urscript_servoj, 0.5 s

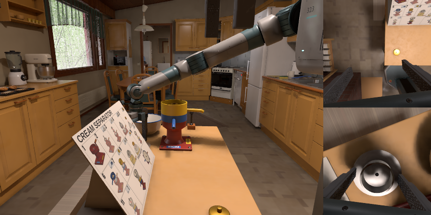R joints 63 25 -82 43 -104 70 -124, 742 -325 28, 0 0 -100, -61 -80 0, 108. L joints 105 54 -83 107 -76 105 -125, 554 321 494, 0 0 -100, 0 -100 0, 128. Torso joints 813. Base. Camera 674 667 449, -6 -97 -24, -100 6 -1
servoj([1.1066, 0.4438, -1.4376, 0.7510, -1.8124, 1.2151, -2.1695]) # right
rq_move(40) # right
servoj([1.8252, 0.9452, -1.4572, 1.8696, -1.3307, 1.8281, -2.1781]) # left
rq_move(0) # left
set_torso([0.813])
set_base([0.000, 0.000, 0.0000])

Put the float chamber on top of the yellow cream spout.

servoj([1.1067, 0.4398, -1.4371, 0.7413, -1.8104, 1.2158, -2.1764]) # right
rq_move(117) # right
servoj([1.8249, 0.9447, -1.4573, 1.8684, -1.3309, 1.8281, -2.1786]) # left
set_base([0.000, 0.000, 0.0001])
